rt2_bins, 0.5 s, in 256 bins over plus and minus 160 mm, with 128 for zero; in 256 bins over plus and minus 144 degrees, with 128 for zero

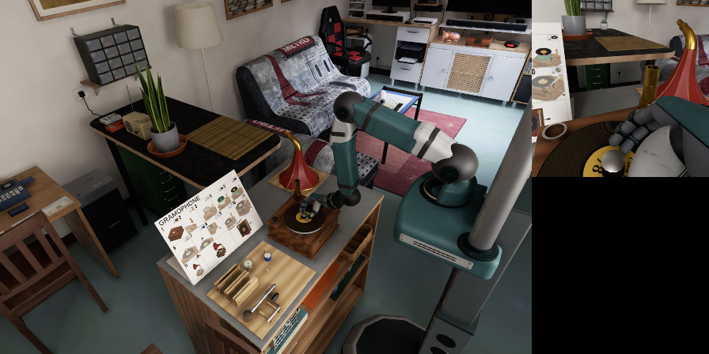R 527 42 142, 40 49 -78, 77 -64 -1, 35, tips 11 21 123, 24 71 125, 6 73 125. Base. Camera -7 891 1107, 52 -60 -60, -79 -61 -7

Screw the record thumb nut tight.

0 128 128 134 128 128 128 148 133 131 129 127 129 128 128 125 128 128 128 128
